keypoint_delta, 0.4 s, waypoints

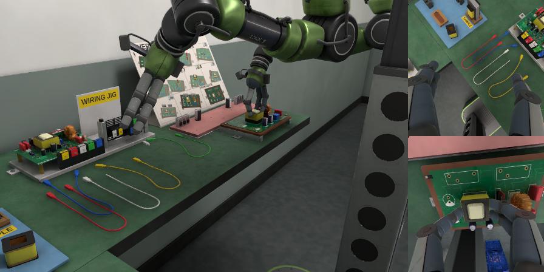R 181 349 1126, 1 100 1, 60 -1 80, 42, tips 0 -30 145, 12 29 147, -12 29 147. L -135 204 629, -48 87 -14, -18 6 98, 126, tips 0 75 145, 12 -74 147, -12 -74 147. Base. Camera 418, 1 37 93, 100 -1 0

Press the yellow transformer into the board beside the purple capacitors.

R499510498513500516493498489t500526491i500479494m500478493 L500500500 B500500500
